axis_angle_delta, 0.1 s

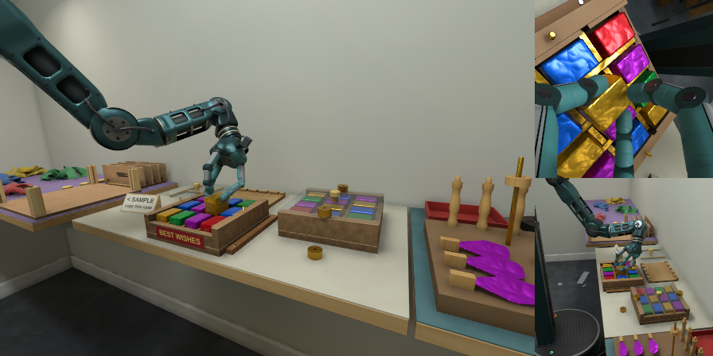R 367 -268 102, -64 4 -77, -33 89 32, 28, tips 0 -27 152, 11 6 147, -24 14 152. Base. Camera -111 -645 261, 88 42 -21, 42 -91 -4

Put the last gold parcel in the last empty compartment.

position: 0.0 0.0 -0.2; rotation: -0.25 -0.67 -0.70 0.4; gripper: 1.3; thumb: 0.0 1.1 -0.4; index: 0.0 0.0 0.0; middle: 1.5 -0.8 -0.6
